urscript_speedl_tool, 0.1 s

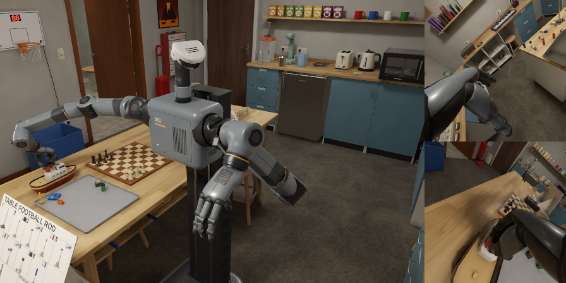R -855 801 1456, -3 100 0, 47 2 88, 13, tips 17 31 123, 25 60 124, 6 60 124, -14 43 56. L 7 510 656, 0 100 0, 62 0 79, 96, tips 17 13 122, 29 -106 123, 6 -107 125, -18 -107 121. Base. Camera 914, 0 42 91, 100 0 0

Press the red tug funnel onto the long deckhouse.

speedl(in_tool([0.001, 0.001, 0.014, 0.00, 0.00, 0.00]), a=5) # right
rq_move(255) # right
set_thumb([0.000, 0.000, 0.000]) # right
set_index([0.000, 0.000, 0.000]) # right
set_middle([0.000, 0.000, 0.000]) # right
set_ring([0.000, 0.000, 0.000]) # right
speedl(in_tool([0.000, 0.000, 0.000, 0.00, 0.00, 0.00]), a=5) # left
rq_move(0) # left
set_thumb([0.000, 0.000, 0.000]) # left
set_index([0.000, 0.000, 0.000]) # left
set_middle([0.000, 0.000, 0.000]) # left
set_ring([0.000, 0.000, 0.000]) # left
set_base([0.000, 0.000, 0.00])
